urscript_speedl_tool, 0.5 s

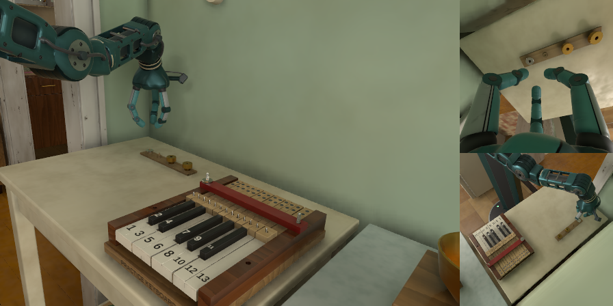R -204 253 944, -2 100 -2, -4 -3 -100, 32, tips 0 -24 152, 21 12 152, -21 12 153. Base. Camera 358, 2 33 94, 100 -6 0

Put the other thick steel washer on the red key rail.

speedl(in_tool([-0.018, -0.021, 0.003, 0.03, 0.02, -0.02]), a=5)
rq_move(200)
set_thumb([0.000, 0.000, 0.000])
set_index([0.000, 0.000, 0.000])
set_middle([0.000, 0.000, 0.000])
set_base([0.000, 0.000, 0.000])
